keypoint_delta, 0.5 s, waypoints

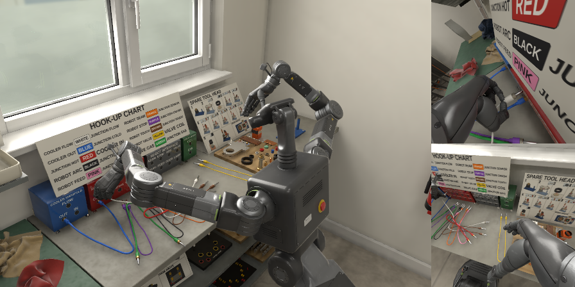R 184 643 1508, -15 79 -60, -70 34 63, 96, tips 15 -12 123, 21 106 124, 4 106 125, -13 107 122, -28 104 102. L -423 897 1200, -13 98 11, 66 0 75, 0, tips 17 -38 106, 19 -54 109, 7 -45 63, -10 -42 56, -22 -41 51. Base. Camera 974, 1 47 88, 100 -2 0

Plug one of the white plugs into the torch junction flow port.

R500500500499501500499500500 L499500500502500503497500496t504475480i506525478m500500500r501501501l501501501 B500500500
